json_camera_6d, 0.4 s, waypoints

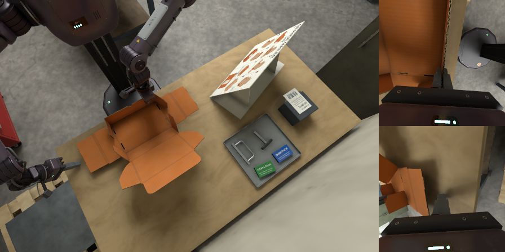R -500 171 873, 51 -8 86, -65 61 45, 0. L -204 -123 939, -7 36 93, -56 -79 26, 3. Base. Camera 1786, 1 -32 -95
{"right": {"position": [-0.500, 0.171, 0.873], "rotation": [0.559, 0.788, -0.259, -0.653, 0.611, 0.448], "gripper": 0.000}, "left": {"position": [-0.204, -0.123, 0.939], "rotation": [-0.828, 0.501, -0.251, -0.556, -0.788, 0.265], "gripper": 0.003}, "base": [0.000, 0.000, 0.000]}

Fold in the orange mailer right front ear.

{"right": {"position": [-0.491, 0.165, 0.875], "rotation": [0.558, 0.789, -0.258, -0.663, 0.610, 0.434], "gripper": 0.000}, "left": {"position": [-0.204, -0.123, 0.939], "rotation": [-0.827, 0.505, -0.247, -0.558, -0.788, 0.260], "gripper": 0.000}, "base": [0.000, 0.000, 0.000]}
